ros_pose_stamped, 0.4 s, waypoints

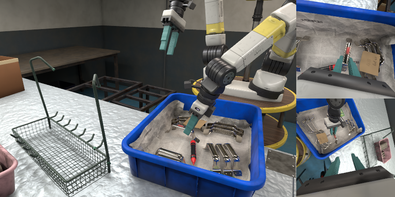R 550 -229 332, 45 1 -89, 88 -15 45, 44. L 631 -76 47, 0 -35 -94, -100 1 0, 21. Camera 1333 179 472, -78 -50 -37, -54 84 1
right_pose: {position: {x: 0.5503, y: -0.2290, z: 0.3319}, orientation: {x: 0.738, y: 0.633, z: 0.178, w: 0.149}}
right_gripper: {position: 0.0443}
left_pose: {position: {x: 0.6308, y: -0.0764, z: 0.0475}, orientation: {x: 0.694, y: -0.699, z: 0.123, w: 0.125}}
left_gripper: {position: 0.0213}

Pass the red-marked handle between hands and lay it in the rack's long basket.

right_pose: {position: {x: 0.5500, y: -0.2292, z: 0.3321}, orientation: {x: 0.739, y: 0.633, z: 0.179, w: 0.149}}
left_pose: {position: {x: 0.6310, y: -0.0785, z: 0.1223}, orientation: {x: 0.691, y: -0.701, z: 0.119, w: 0.128}}
left_gripper: {position: 0.0000}
